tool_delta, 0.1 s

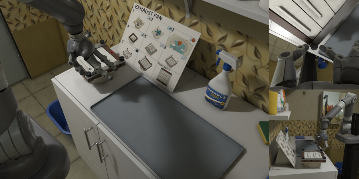R -222 683 793, 7 100 -2, 95 -7 -29, 34, tips 0 -30 175, 30 125 157, 0 28 178, -30 122 159. Camera 809, -1 71 70, 100 2 0

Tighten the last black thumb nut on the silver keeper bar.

R500501501500500500500t500500500i500500500m500499500r500503497
